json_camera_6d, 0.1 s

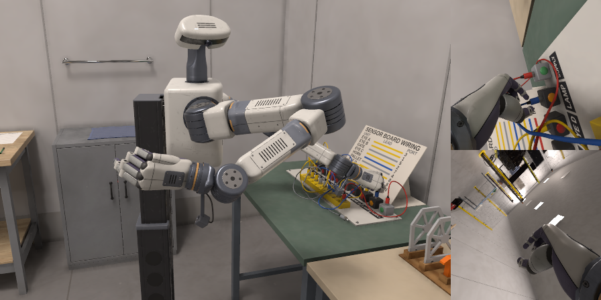R -209 23 816, -80 -40 45, -55 16 -82, 12, tips 15 28 125, 15 66 125, 6 44 74, -10 40 66, -22 39 59. L 629 167 1615, 51 37 77, -77 -19 60, 8, tips 15 -31 124, 15 -63 125, 6 -44 72, -10 -41 63, -22 -40 57. Base. Camera 710, 0 -96 -29
{"right": {"position": [-0.209, 0.023, 0.816], "rotation": [-0.255, 0.902, 0.349, -0.548, 0.163, -0.821], "gripper": 0.012, "thumb": [0.015, 0.028, 0.125], "index": [0.015, 0.066, 0.125], "middle": [0.006, 0.044, 0.074], "ring": [-0.010, 0.040, 0.066], "little": [-0.022, 0.039, 0.059]}, "left": {"position": [0.629, 0.167, 1.615], "rotation": [-0.374, 0.907, -0.193, -0.773, -0.190, 0.605], "gripper": 0.008, "thumb": [0.015, -0.031, 0.124], "index": [0.015, -0.063, 0.125], "middle": [0.006, -0.044, 0.072], "ring": [-0.010, -0.041, 0.063], "little": [-0.022, -0.040, 0.057]}, "base": [0.000, 0.000, 0.000]}

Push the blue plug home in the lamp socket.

{"right": {"position": [-0.210, 0.024, 0.815], "rotation": [-0.255, 0.902, 0.349, -0.548, 0.163, -0.820], "gripper": 0.012, "thumb": [0.015, 0.028, 0.125], "index": [0.015, 0.066, 0.125], "middle": [0.006, 0.044, 0.074], "ring": [-0.010, 0.040, 0.066], "little": [-0.021, 0.039, 0.059]}, "left": {"position": [0.619, 0.158, 1.600], "rotation": [-0.370, 0.906, -0.207, -0.779, -0.181, 0.601], "gripper": 0.012, "thumb": [0.015, -0.029, 0.124], "index": [0.015, -0.066, 0.125], "middle": [0.006, -0.044, 0.074], "ring": [-0.010, -0.041, 0.064], "little": [-0.022, -0.040, 0.059]}, "base": [0.000, 0.000, 0.000]}
